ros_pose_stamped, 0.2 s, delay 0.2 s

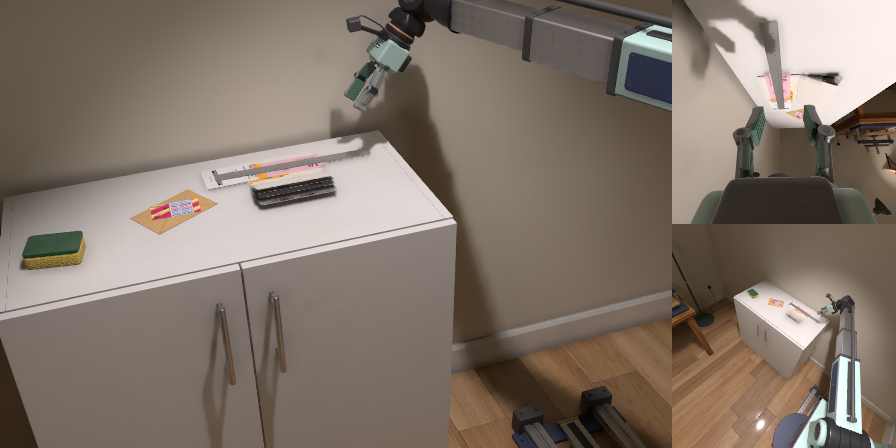R 485 -708 135, 61 -1 -80, 1 100 0, 50. Base. Camera 944 721 770, -23 -82 -53, -95 30 -5
pose: {position: {x: 0.4849, y: -0.7075, z: 0.1354}, orientation: {x: 0.006, y: 0.948, z: -0.003, w: 0.319}}
gripper: {position: 0.0502}
base: {forward: 0.0000, left: 0.0000, turn_left: 0.000}

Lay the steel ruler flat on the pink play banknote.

pose: {position: {x: 0.4808, y: -0.7054, z: 0.1439}, orientation: {x: 0.005, y: 0.948, z: -0.002, w: 0.319}}
base: {forward: 0.0000, left: -0.0002, turn_left: 0.000}
